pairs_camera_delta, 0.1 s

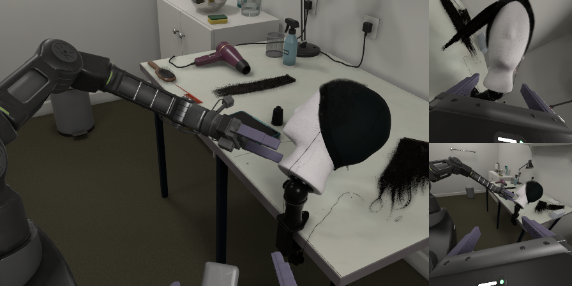R 15 156 476, 3 -12 99, 95 -30 -6, 110. L 147 19 1016, 87 38 -31, -20 -29 -93, 110. Camera 721, 0 -84 -54

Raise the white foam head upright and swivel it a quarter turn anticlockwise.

R: position x=+0 y=+0 z=+0 | L: position x=+7 y=+3 z=-2
